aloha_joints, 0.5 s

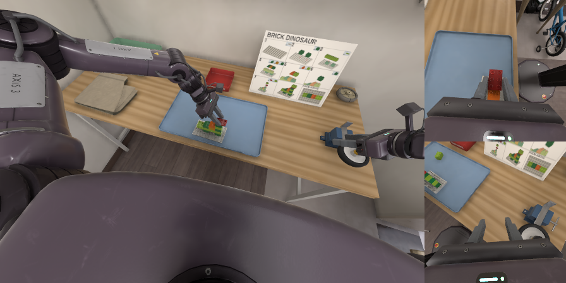R joints 117 102 -113 120 -62 6 -104, 448 -364 209, 48 33 -82, 56 -83 0, 44. L joints 102 43 -121 100 -37 25 -122, 489 74 126, -5 -56 -83, -100 9 0, 31. Torso joints 722. Camera 116 15 634, 45 11 -88, 24 -97 0
[1.780, 0.742, -2.117, 1.738, -0.649, 0.435, -2.127, 0.28, 2.051, 1.788, -1.978, 2.100, -1.079, 0.107, -1.817, 0.40, 0.722]

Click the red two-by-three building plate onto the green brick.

[1.755, 0.722, -2.135, 1.711, -0.630, 0.428, -2.137, 0.00, 2.050, 1.778, -1.981, 2.093, -1.076, 0.108, -1.815, 0.40, 0.722]
